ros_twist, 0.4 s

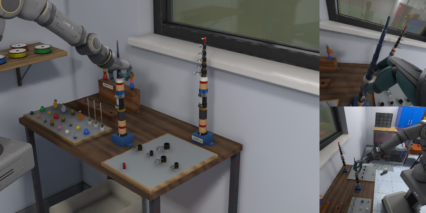R 590 -137 244, 39 31 -87, 63 -78 0, 21, tips 13 16 105, 13 63 106, 5 36 62. Base. Camera -677 -905 748, 83 41 -38, 43 -90 -2

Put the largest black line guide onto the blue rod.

twist: {linear: {x: -0.077, y: -0.099, z: -0.019}, angular: {x: 0.00, y: 0.00, z: -0.18}}
gripper: {position: 0.015}
thumb: {thumb_x: 0.000, thumb_y: 0.009, thumb_z: 0.000}
index: {index_x: 0.000, index_y: -0.009, index_z: 0.000}
middle: {middle_x: 0.000, middle_y: -0.001, middle_z: 0.004}
cmd_vel: {linear: {x: 0.000, y: 0.000}, angular: {z: 0.000}}
